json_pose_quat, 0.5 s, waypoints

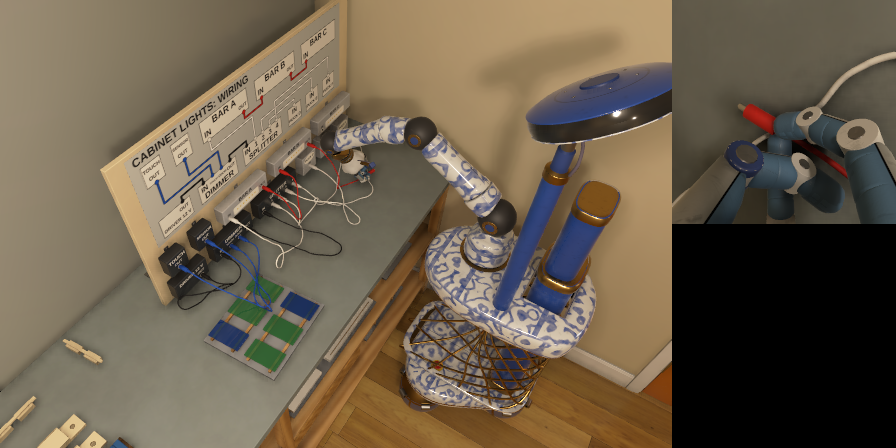R 563 -82 15, -26 -51 -82, 38 73 -57, 14, tips 0 29 103, 6 -2 141, -10 2 144. Base. Camera -149 1131 1360, 38 -54 -76, -82 -57 0
{"arm": {"position": [0.563, -0.082, 0.015], "rotation": [0.071, -0.228, -0.927, 0.290], "gripper": 0.014, "thumb": [0.000, 0.029, 0.103], "index": [0.006, -0.002, 0.141], "middle": [-0.010, 0.002, 0.144]}, "base": [0.000, 0.000, 0.000]}

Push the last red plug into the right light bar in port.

{"arm": {"position": [0.564, -0.081, 0.045], "thumb": [0.000, 0.028, 0.101], "index": [-0.011, -0.003, 0.130], "middle": [0.005, 0.000, 0.137]}, "base": [0.000, -0.001, 0.000]}
